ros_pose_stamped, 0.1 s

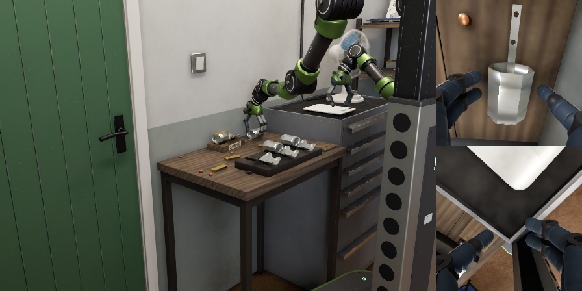R 408 -197 187, 0 0 -100, -52 -85 0, 39, tips 0 -29 145, 12 28 146, -12 28 146. L 706 71 36, 0 0 -100, 98 19 0, 68, tips 0 44 146, 12 -42 147, -12 -42 147. Base. Camera -891 1354 558, 80 -53 -28, -56 -83 -2
right_pose: {position: {x: 0.4085, y: -0.1971, z: 0.1873}, orientation: {x: -0.962, y: 0.272, z: 0.002, w: 0.001}}
right_gripper: {position: 0.0392}
right_thumb: {thumb_x: 0.0000, thumb_y: -0.0285, thumb_z: 0.1452}
right_index: {index_x: 0.0115, index_y: 0.0277, index_z: 0.1464}
right_middle: {middle_x: -0.0115, middle_y: 0.0279, middle_z: 0.1464}
left_pose: {position: {x: 0.7057, y: 0.0707, z: 0.0362}, orientation: {x: -0.637, y: -0.771, z: 0.002, w: 0.001}}
left_gripper: {position: 0.0685}
left_thumb: {thumb_x: 0.0000, thumb_y: 0.0438, thumb_z: 0.1460}
left_index: {index_x: 0.0115, index_y: -0.0418, index_z: 0.1467}
left_middle: {middle_x: -0.0115, middle_y: -0.0418, middle_z: 0.1467}
base: {forward: 0.0000, left: 0.0000, turn_left: 0.000}

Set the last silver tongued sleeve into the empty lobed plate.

right_pose: {position: {x: 0.4083, y: -0.1970, z: 0.1872}, orientation: {x: -0.962, y: 0.272, z: 0.002, w: 0.001}}
right_gripper: {position: 0.0391}
right_thumb: {thumb_x: 0.0000, thumb_y: -0.0287, thumb_z: 0.1452}
right_index: {index_x: 0.0115, index_y: 0.0270, index_z: 0.1465}
right_middle: {middle_x: -0.0115, middle_y: 0.0269, middle_z: 0.1465}
left_pose: {position: {x: 0.7059, y: 0.0708, z: 0.0317}, orientation: {x: -0.637, y: -0.771, z: 0.002, w: 0.000}}
left_gripper: {position: 0.0693}
left_thumb: {thumb_x: 0.0000, thumb_y: 0.0437, thumb_z: 0.1461}
left_index: {index_x: 0.0115, index_y: -0.0427, index_z: 0.1467}
left_middle: {middle_x: -0.0115, middle_y: -0.0422, middle_z: 0.1467}
base: {forward: 0.0000, left: -0.0001, turn_left: 0.000}
